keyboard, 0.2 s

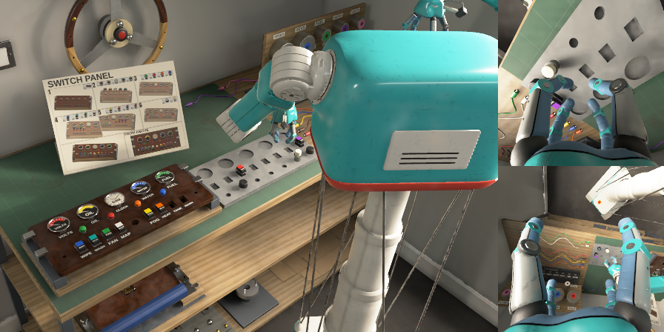R 536 637 1440, 0 100 0, -100 0 -9, 126, tips 0 -73 123, 72 0 123, 0 72 123, -72 0 123. L 172 1022 1465, 3 100 2, -76 3 -65, 35, tips 0 24 123, 24 0 123, 0 -24 123, -24 0 123. Base. Camera 1111, 4 62 79, 100 -6 0

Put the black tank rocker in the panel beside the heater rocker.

L> d34 f3 w33 j1
